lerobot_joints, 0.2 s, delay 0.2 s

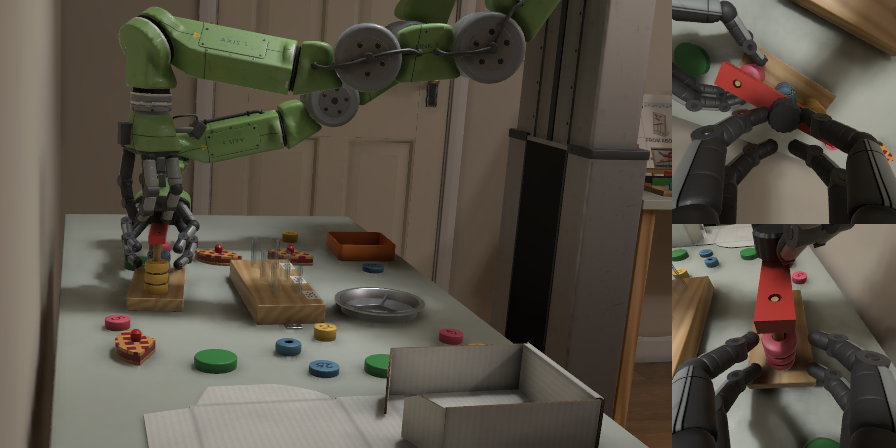R joints 5 17 26 33 88 -93 19, 597 -32 49, 16 83 -53, 98 -19 0, 47, tips 18 -32 147, 18 32 147, -18 32 146, -18 -32 147. L joints -16 30 39 28 41 -120 -13, 621 42 131, 0 0 -100, -34 94 0, 25, tips 18 21 147, 18 -21 147, -18 -14 145, -18 12 145. Torso joints 714. Base. Camera 778 1387 418, -31 -93 -21, -95 30 7
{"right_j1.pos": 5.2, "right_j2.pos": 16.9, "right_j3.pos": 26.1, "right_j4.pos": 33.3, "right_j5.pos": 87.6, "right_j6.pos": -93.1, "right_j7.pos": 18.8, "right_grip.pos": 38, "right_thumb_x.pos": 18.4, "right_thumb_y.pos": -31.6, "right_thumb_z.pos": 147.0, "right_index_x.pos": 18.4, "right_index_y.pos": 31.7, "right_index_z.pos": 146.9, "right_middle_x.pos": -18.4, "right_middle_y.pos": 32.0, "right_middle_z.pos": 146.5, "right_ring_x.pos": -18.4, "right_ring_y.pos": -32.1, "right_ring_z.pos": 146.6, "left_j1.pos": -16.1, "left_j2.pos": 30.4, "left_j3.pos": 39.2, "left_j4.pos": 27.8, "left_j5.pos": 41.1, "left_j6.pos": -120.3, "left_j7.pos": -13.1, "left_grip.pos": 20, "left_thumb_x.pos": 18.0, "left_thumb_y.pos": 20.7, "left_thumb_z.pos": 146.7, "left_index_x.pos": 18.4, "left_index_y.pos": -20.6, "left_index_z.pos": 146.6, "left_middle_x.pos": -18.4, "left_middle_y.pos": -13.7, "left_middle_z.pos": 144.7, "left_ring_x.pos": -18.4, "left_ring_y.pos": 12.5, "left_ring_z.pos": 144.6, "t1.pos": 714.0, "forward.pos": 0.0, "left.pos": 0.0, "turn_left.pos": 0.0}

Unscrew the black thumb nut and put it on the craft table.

{"right_j1.pos": 5.1, "right_j2.pos": 17.0, "right_j3.pos": 25.2, "right_j4.pos": 33.2, "right_j5.pos": 87.1, "right_j6.pos": -92.6, "right_j7.pos": 18.0, "right_grip.pos": 38, "right_thumb_x.pos": 18.4, "right_thumb_y.pos": -31.6, "right_thumb_z.pos": 147.0, "right_index_x.pos": 18.4, "right_index_y.pos": 32.4, "right_index_z.pos": 147.0, "right_middle_x.pos": -18.4, "right_middle_y.pos": 32.2, "right_middle_z.pos": 147.1, "right_ring_x.pos": -18.4, "right_ring_y.pos": -33.9, "right_ring_z.pos": 147.6, "left_j1.pos": -15.3, "left_j2.pos": 24.7, "left_j3.pos": 50.7, "left_j4.pos": 20.3, "left_j5.pos": 39.8, "left_j6.pos": -117.9, "left_j7.pos": 38.5, "left_grip.pos": 9, "left_thumb_x.pos": 19.0, "left_thumb_y.pos": 16.6, "left_thumb_z.pos": 145.7, "left_index_x.pos": 18.4, "left_index_y.pos": -17.3, "left_index_z.pos": 145.8, "left_middle_x.pos": -18.4, "left_middle_y.pos": -16.7, "left_middle_z.pos": 145.5, "left_ring_x.pos": -18.4, "left_ring_y.pos": 15.7, "left_ring_z.pos": 145.4, "t1.pos": 712.7, "forward.pos": 0.0, "left.pos": -0.1, "turn_left.pos": 0.0}
